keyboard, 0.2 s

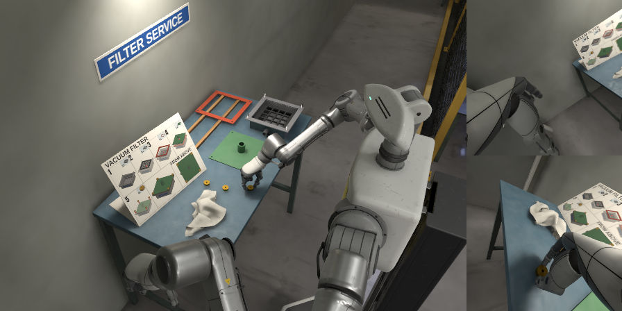R 80 1231 1131, 0 100 0, -94 0 -34, 12, tips 15 31 134, 17 70 135, 7 48 69, -11 46 61. L -178 793 420, 0 100 0, 89 0 -46, 73, tips 9 10 133, 17 -112 134, 6 -47 80, -11 -44 72. Base. Camera 1250, 0 68 74, 100 0 0

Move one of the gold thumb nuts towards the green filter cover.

R> x12 thumb 0 -5 2 index -1 6 2 L> f6 w8 x2 thumb 0 -1 0 index 0 1 -1
